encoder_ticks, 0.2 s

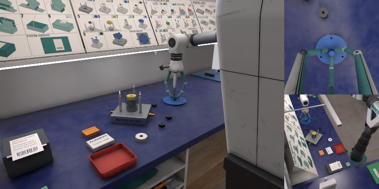R joints 74 52 -83 52 -94 79 -130, 625 -459 30, 0 0 -100, 65 -76 0, 27, tips 0 -20 198, 16 10 199, -18 10 199. Torso joints 451. Base. Camera -56 272 408, 75 -56 -35, -60 -80 -2
2893,2644,1102,2645,974,2949,565,27,0,-20,198,16,10,199,-18,10,199,451,0,0,2048

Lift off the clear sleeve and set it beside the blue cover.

2930,2659,1106,2673,972,2992,578,58,0,-38,199,32,19,199,-33,19,199,451,0,0,2048
